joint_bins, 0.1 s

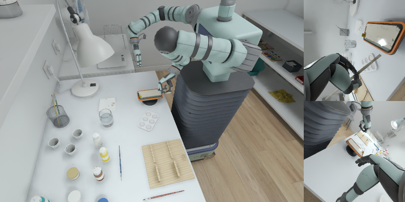R joints 40 73 -40 109 127 -74 -38, 416 -247 126, 0 0 -100, -1 100 0, 81, tips 13 -16 101, 18 94 102, 3 95 103. L joints 114 15 -114 129 114 -123 171, 319 97 134, -1 59 -81, -100 -1 0, 0, tips 15 -30 90, 16 -45 91, 5 -38 54. Torso joints 229. Base. Camera 547 694 756, -17 -66 -73, -98 21 4

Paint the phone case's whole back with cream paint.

128 128 128 128 128 128 128 255 128 128 128 128 128 128 128 128 128 125 122 127 121 127 129 127 0 128 128 128 128 128 128 128 128 128 128 128 128 128
